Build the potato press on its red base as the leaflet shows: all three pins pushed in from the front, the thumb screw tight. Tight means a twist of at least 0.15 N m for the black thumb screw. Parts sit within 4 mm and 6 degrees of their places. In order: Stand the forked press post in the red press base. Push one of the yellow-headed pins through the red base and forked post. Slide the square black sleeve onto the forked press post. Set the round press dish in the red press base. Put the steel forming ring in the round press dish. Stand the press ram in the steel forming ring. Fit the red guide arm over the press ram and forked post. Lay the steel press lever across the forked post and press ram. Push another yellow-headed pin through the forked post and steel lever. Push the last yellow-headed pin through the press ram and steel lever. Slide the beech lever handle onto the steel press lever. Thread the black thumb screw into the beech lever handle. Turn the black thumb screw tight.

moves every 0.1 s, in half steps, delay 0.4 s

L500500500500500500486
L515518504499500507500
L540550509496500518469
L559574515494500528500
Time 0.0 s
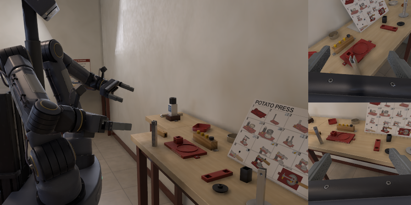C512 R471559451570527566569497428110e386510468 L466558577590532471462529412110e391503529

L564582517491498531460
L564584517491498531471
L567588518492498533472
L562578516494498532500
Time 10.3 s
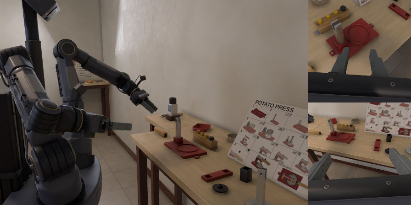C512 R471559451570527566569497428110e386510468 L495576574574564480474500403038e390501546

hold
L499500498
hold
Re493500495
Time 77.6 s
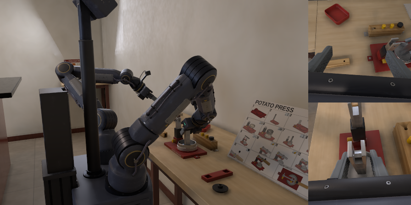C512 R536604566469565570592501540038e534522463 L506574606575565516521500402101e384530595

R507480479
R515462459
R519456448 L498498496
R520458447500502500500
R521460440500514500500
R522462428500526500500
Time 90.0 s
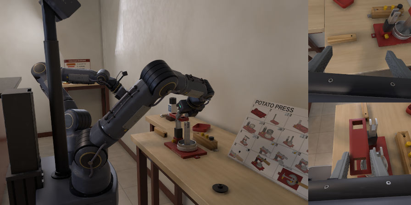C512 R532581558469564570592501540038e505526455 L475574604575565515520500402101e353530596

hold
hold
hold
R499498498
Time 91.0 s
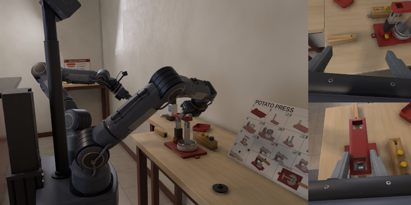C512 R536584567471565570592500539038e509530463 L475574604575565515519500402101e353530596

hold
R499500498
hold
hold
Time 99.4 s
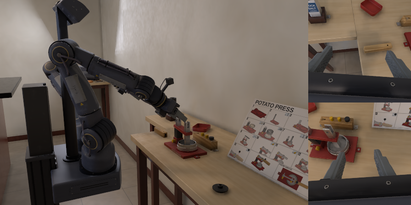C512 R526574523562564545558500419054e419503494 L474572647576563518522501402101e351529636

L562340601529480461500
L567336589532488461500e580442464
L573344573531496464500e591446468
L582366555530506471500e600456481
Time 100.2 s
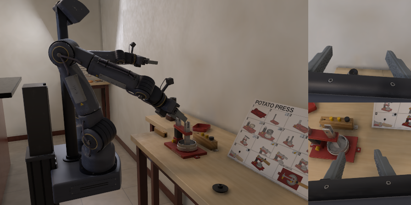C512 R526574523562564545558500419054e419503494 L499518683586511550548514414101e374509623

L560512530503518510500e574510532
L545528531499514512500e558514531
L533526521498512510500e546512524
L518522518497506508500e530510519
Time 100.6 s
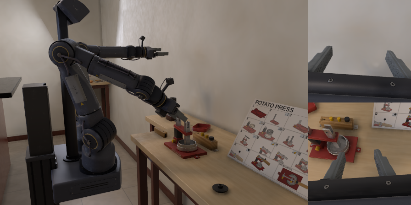C512 R526574523562564545558500419054e419503494 L517506691592501538537524410101e395504624

L507514510
L501504502498502501500
hold
hold
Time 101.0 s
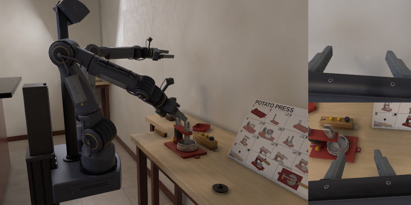C512 R526574523562564545558500419054e419503494 L527512697595509528525525407101e410507631

hold
hold
hold
L496496497
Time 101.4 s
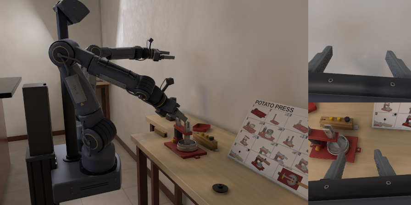C512 R526574523562564545558501419054e419504494 L527512698596510527524525406101e411507632

hold
L496498497
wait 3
L502504504501500502500
L510522515497504508500
L516548532492506515500e535520529
L517576552489506523500e546532546
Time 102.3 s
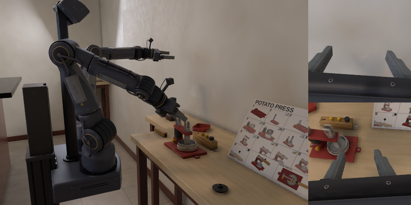C512 R526574523562564545558501419054e419504494 L527512698596510527524525406101e411507631

L507606572482506531500e552546559
L490628583476502537500e551556566
L466644593472494539500e541564569
L447644594472488539500e531568567
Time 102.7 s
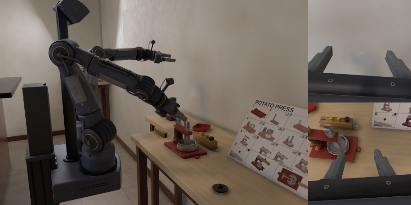C512 R526574522562564545558501419054e419504494 L530520703595519524520523405101e415509634

L438622581474484533500e520562557
L442596563478484527500e511552544
L462556535488490515500
L482522513495496507500
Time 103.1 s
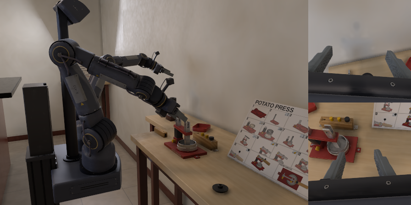C512 R526574523562564545558501419054e419503494 L526549722586548519516510402101e426521648

hold
hold
hold
hold
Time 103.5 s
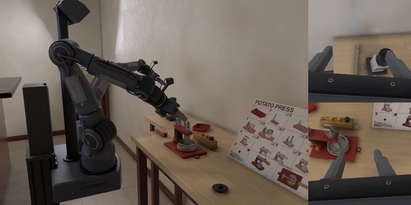C512 R526574523562564545558500419054e418504494 L516567734575564518524500403101e428532658

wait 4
L500534496502500499485
L500572496502500499467
L499592498
L497596499500500500460
L497600499500500500460
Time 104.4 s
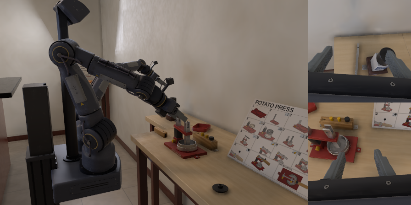C512 R526574523562564545558500419054e418504494 L516567734574564518524499403101e429532658

L499596498500500500460
L498588496500500500473
L498576496
L496542497
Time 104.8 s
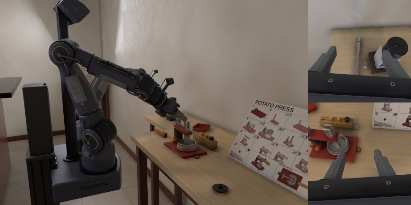C512 R526574523562564545558500419054e418504494 L516588734574564518524500403072e427536662

L499510498
hold
hold
L513524500
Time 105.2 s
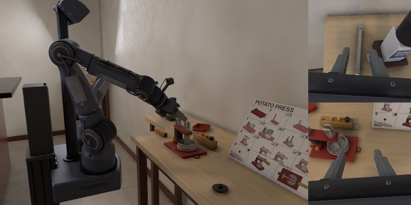C512 R526574523562564545558500419054e418504494 L516607734574564518524500403038e427541665

L526552503
L533564504
L531556504
L526544503
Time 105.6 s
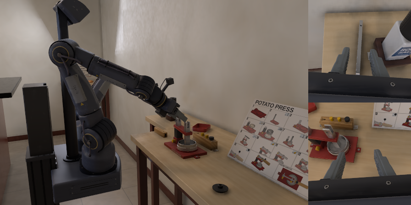C512 R526574523562564545558500419054e418504494 L517609734575564518524500403038e428543666

L520530504
L512514501
hold
hold
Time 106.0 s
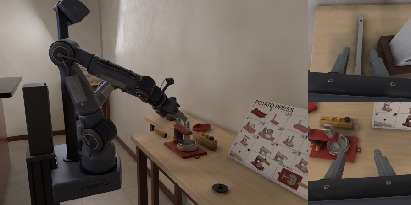C512 R526574523562564545558500419054e418504494 L524622735575564518524500403038e434554669

L499496498500500500462
L499498498
hold
hold
hold
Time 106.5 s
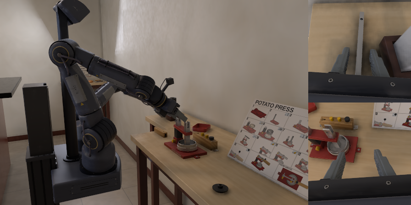C512 R526574523562564545558500419054e418504494 L526624736575564518524500403038e436556669

hold
hold
hold
L498468496
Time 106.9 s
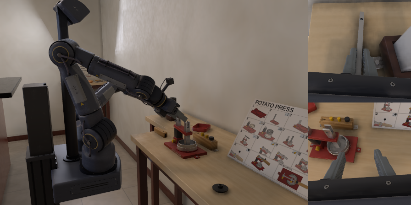C512 R526574523562564545558500419054e418504494 L526624736574564518524500403010e436556669

L499434494500504500500
L501402488500510500500
L498390483500518500500
L500384478502522499500
L499382476502522499500
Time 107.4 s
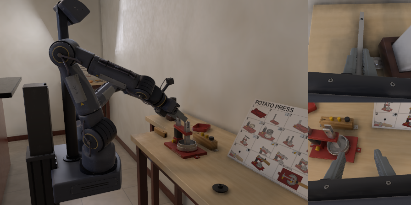C512 R526574523562564545558500419054e418504494 L526618735575564517523500403010e436553668

L499388471500522500500
L500388464499524498500
L498398447499526498500
L498408429499528498500
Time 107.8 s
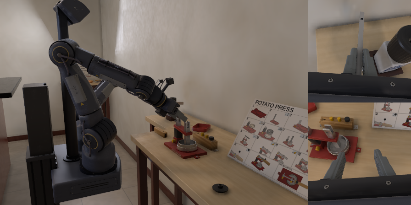C512 R526574523562564545558500419054e418504494 L526598732576565508510500401010e435547666

L497426410502530499500
L497448396500528500500
L497468387499526498500
L495482384499524498500
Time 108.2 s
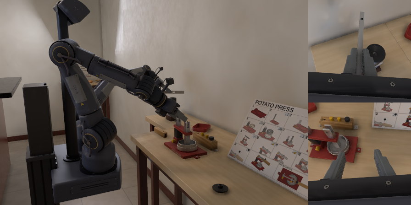C512 R526574523562564545558500419054e418504494 L526575723576565493492500400010e436544663

L495492379500524500500e459448467
L495494379500524500500
L494496382499524498500
L494496385497522499500
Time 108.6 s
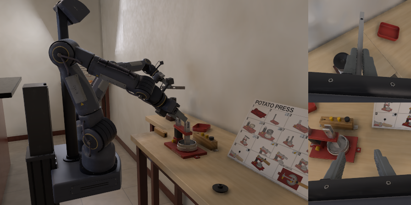C512 R526574523562564545558500419054e418504494 L525566698573565477470500405010e428528654

L493498380498522501500
L495496384500522500500
L494498382500524500500
L493498383500524500500
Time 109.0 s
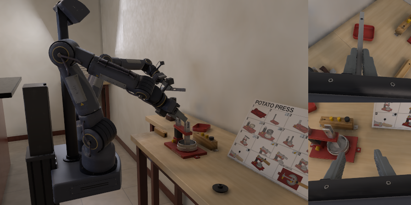C512 R526574523562564545558500419054e418504494 L524566675569564466455500410010e423521649

L494502385500524500500
L494504385499522498500
L493508383499522498500
L492510386500522500500
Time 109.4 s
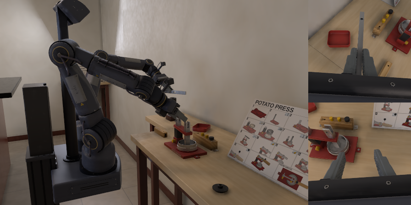C512 R526574523562564545558500419054e418504494 L524566650561565455441500419010e418515643

L492516386498524501500
L494520385498524501500
L494524389500522500500
L492526390499522498500
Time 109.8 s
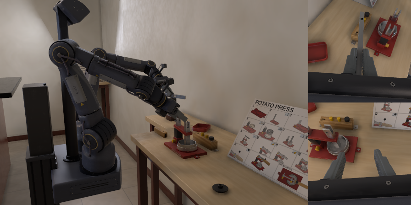C512 R526574523562564545558501419054e418504494 L522567625553565445428500430010e417512639

L491528388499524498500
L492528394500522500500
L494526407500518500500
L492520426497514499500e534512501
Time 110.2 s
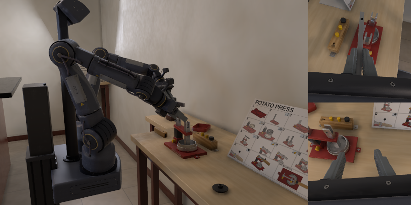C512 R526574523562564545558501419054e419504494 L521573601543565437417500444010e421512636

L494510456497510499500
hold
hold
hold
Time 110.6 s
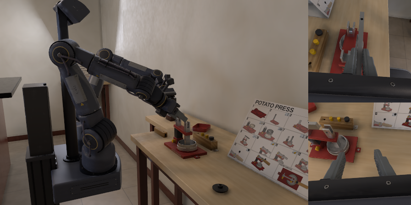C512 R526574522562564545558501419054e418504494 L520580577532565431409499458010e430514635

hold
hold
L498498501
L497498504
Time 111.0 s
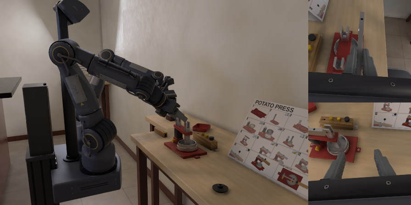C512 R526574522562564545558501419054e419503494 L520580576531564430409499459010e431514635

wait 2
L497498499
hold
L510498493503500492500
L529498481508500480500
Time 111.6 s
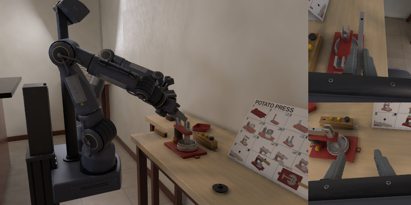C512 R526574522562564545558501419054e419503494 L520581576531564430409499459010e431514635

L545500469512502474500
L554500464513502469500
L550506470512500470500
L536514478510500475500
L521516487506500486500
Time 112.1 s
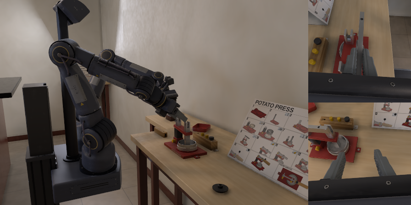C512 R526574523562564545558501419054e419503494 L526581573538564433409512460010e434515634

L506506495502500495500
hold
hold
hold
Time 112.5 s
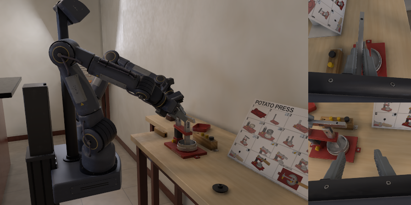C512 R526574522562564545558501419054e419503494 L534584567548562438412530462010e439517632

L498502501499502498500
L496504502
L496506500
L497506499
L495504498
